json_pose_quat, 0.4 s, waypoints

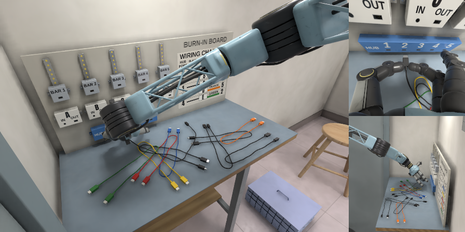R 785 443 77, 76 5 -65, 14 -98 10, 8, tips 0 -18 159, 30 93 177, 0 13 161, -30 93 177. Camera 147 392 505, 83 -22 -51, -27 -96 -3
{"arm": {"position": [0.785, 0.443, 0.077], "rotation": [0.013, 0.904, 0.086, 0.418], "gripper": 0.008, "thumb": [0.000, -0.018, 0.159], "index": [0.030, 0.093, 0.177], "middle": [0.000, 0.013, 0.161], "ring": [-0.030, 0.093, 0.177]}}

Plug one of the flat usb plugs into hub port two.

{"arm": {"position": [0.804, 0.446, 0.062], "rotation": [0.015, 0.905, 0.082, 0.417], "gripper": 0.000, "thumb": [0.000, 0.004, 0.143], "middle": [0.000, -0.020, 0.135], "ring": [-0.030, 0.094, 0.176]}}
